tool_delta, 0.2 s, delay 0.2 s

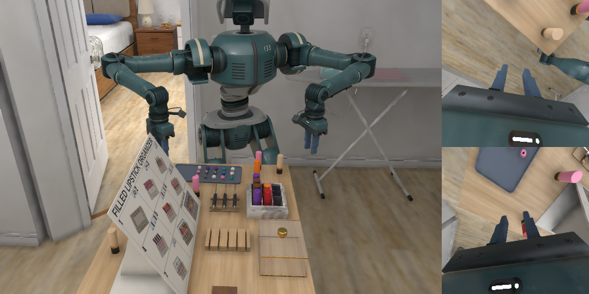R -217 602 1179, 0 100 0, 65 0 -76, 33. L 321 607 1213, 0 100 1, -34 -1 94, 33. Base. Camera 736, -1 44 90, 100 1 0

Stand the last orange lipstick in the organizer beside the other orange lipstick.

R499500500 L500500500 B505440498
